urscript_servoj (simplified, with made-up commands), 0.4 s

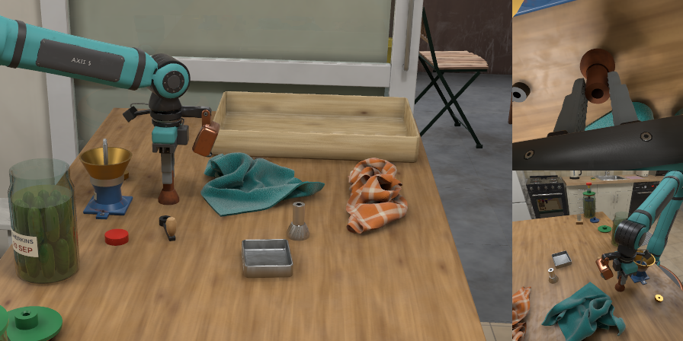R joints -42 -12 120 0 72 31, 405 308 61, 0 0 -100, -19 98 0, 24. Camera 1017 -1317 767, -23 90 -37, 97 25 1
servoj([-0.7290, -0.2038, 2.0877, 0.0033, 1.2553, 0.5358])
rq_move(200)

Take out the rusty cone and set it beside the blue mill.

servoj([-0.7280, -0.2034, 2.0895, 0.0035, 1.2543, 0.5347])
rq_move(154)
